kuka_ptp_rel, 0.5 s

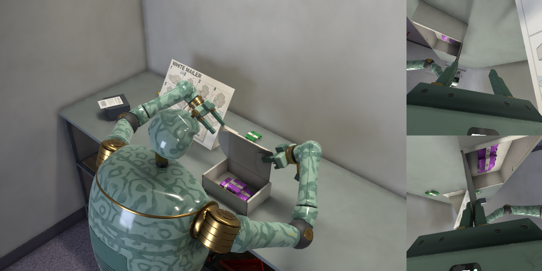R joints 68 25 -32 86 129 -106 -11, 567 -73 996, -4 82 -57, -100 -3 2, 7. L joints 78 46 -50 76 143 -94 -26, 608 213 988, 10 -80 -59, 98 18 -8, 72. Torso joints 240. Base. Camera -523 -762 2053, 59 55 -60, 68 -73 -1

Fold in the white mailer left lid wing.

R: GRIP(0.1)
L: PTP_REL {A1 0.25, A2 -0.93, A3 0.11, A4 -1.32, A5 -0.42, A6 0.00, A7 -0.91}
